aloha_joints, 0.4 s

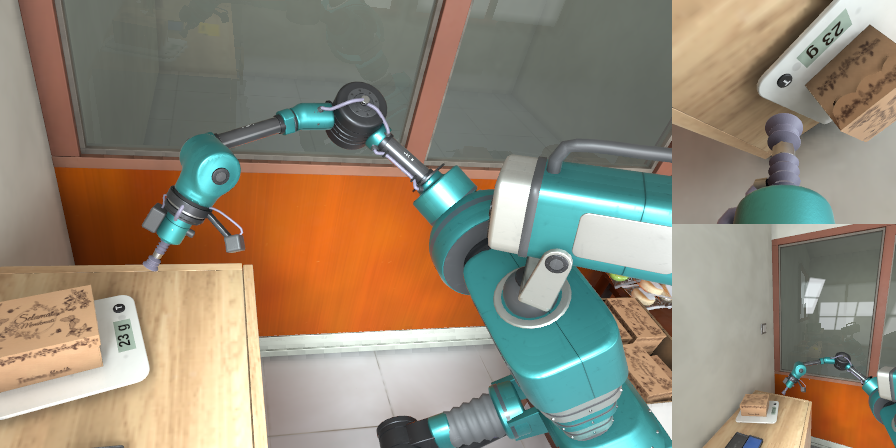R joints -18 140 47 75 -54 47 -146, 632 -180 88, 49 27 -83, 13 91 38, 40. Torso joints 232. Camera 541 425 650, -24 -76 -60, -97 18 15
[-0.307, 2.444, 0.822, 1.312, -0.949, 0.816, -2.552, 1.00, 0.232]

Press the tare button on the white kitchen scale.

[-0.384, 2.474, 0.827, 1.270, -0.954, 0.701, -2.540, 1.00, 0.232]
